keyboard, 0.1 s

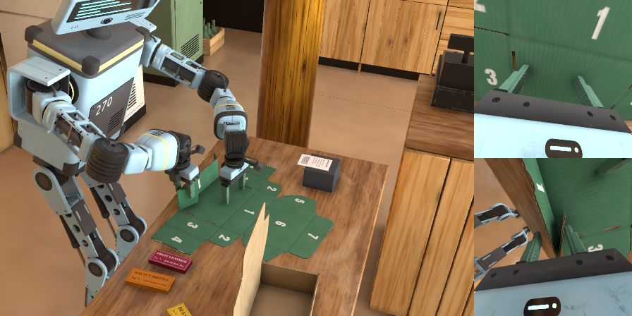R -136 1093 1527, 10 98 15, 82 1 -58, 46. L 28 1133 1579, 0 100 0, -54 0 -84, 90. Base. Camera 1148, 2 53 85, 100 -4 0

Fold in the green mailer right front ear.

R> x1
